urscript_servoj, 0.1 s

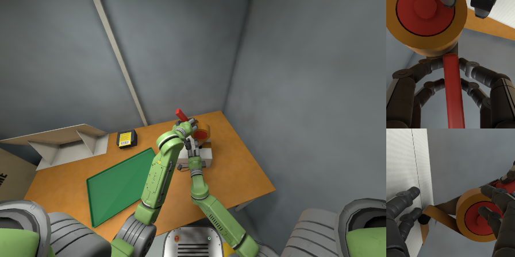R joints -41 -30 30 92 -72 -39 93, 523 4 196, 99 14 -5, 5 -1 100, 90, tips 18 -53 147, 18 53 147, -18 53 147, -18 -56 146. L joints -23 -26 59 96 15 -80 -33, 581 22 321, 86 -22 -47, 1 91 -41, 15, tips 19 15 145, 18 -16 145, -18 -13 145, -18 18 147. Torso joints 741. Base. Head 0 48. Camera 109 -1 806, 67 0 -74, 0 -100 0
servoj([-0.7140, -0.5279, 0.5235, 1.6118, -1.2480, -0.6787, 1.6155]) # right
rq_move(74) # right
set_thumb([0.018, -0.053, 0.147]) # right
set_index([0.018, 0.053, 0.147]) # right
set_middle([-0.018, 0.053, 0.147]) # right
set_ring([-0.018, -0.056, 0.146]) # right
servoj([-0.3952, -0.4453, 1.0280, 1.6693, 0.2576, -1.3897, -0.5732]) # left
rq_move(225) # left
set_thumb([0.019, 0.015, 0.145]) # left
set_index([0.018, -0.016, 0.145]) # left
set_middle([-0.018, -0.013, 0.145]) # left
set_ring([-0.018, 0.018, 0.147]) # left
set_torso([0.741])
set_base([0.000, 0.000, 0.0000])
set_head([-0.0023, 0.8370])

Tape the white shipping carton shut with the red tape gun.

servoj([-0.7142, -0.5108, 0.4936, 1.5997, -1.2867, -0.6769, 1.6605]) # right
rq_move(73) # right
set_index([0.018, 0.052, 0.147]) # right
set_middle([-0.018, 0.053, 0.146]) # right
set_ring([-0.018, -0.052, 0.147]) # right
servoj([-0.3025, -0.4849, 1.0203, 1.7001, 0.3294, -1.3660, -0.6709]) # left
rq_move(254) # left
set_thumb([0.019, -0.016, 0.126]) # left
set_index([0.018, 0.029, 0.116]) # left
set_middle([-0.018, 0.027, 0.118]) # left
set_ring([-0.018, -0.029, 0.114]) # left
set_base([0.000, 0.000, 0.0001])
